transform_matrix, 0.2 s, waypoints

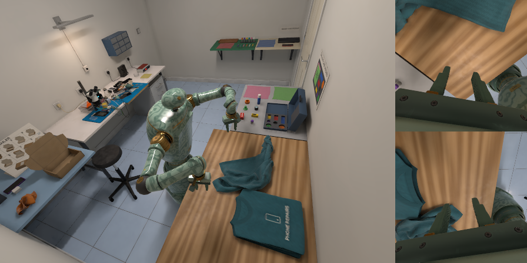R 441 -413 993, -1 1 -100, -98 -20 1, 45. L 494 77 999, 1 -3 -100, -84 -54 0, 45. Base. Camera 722 -871 1884, -35 66 -67, 93 35 -14
right matrix: 0.201 -0.979 -0.008 0.441 -0.979 -0.201 0.007 -0.413 -0.009 0.007 -1.000 0.993; gripper: 0.045
left matrix: 0.540 -0.842 0.015 0.494 -0.841 -0.540 -0.028 0.077 0.032 0.003 -0.999 0.999; gripper: 0.045
base: 0.000 0.000 0.000

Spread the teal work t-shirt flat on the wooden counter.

right matrix: 0.510 -0.860 -0.008 0.442 -0.860 -0.510 0.010 -0.406 -0.012 0.002 -1.000 0.986
left matrix: 0.553 -0.833 0.019 0.491 -0.832 -0.554 -0.039 0.067 0.043 0.006 -0.999 0.993
